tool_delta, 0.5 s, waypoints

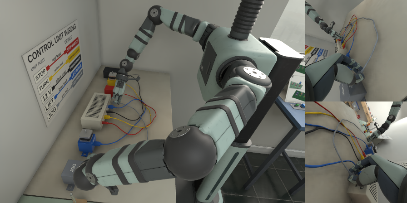R -120 623 769, -22 97 -6, -4 -7 -100, 9, tips 12 25 105, 21 44 106, 5 49 106, -9 36 47. L -141 624 355, -25 97 6, -8 4 -100, 9, tips 12 -26 105, 21 -45 106, 5 -49 106, -8 -37 46. Base. Camera 660, 7 61 79, 99 -11 0

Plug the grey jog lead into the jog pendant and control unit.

R492498501502500503491t502517495i497491496m499491496r500500500 L491501502503501501491t502485495i497508497m500508497r500500500 B500500500
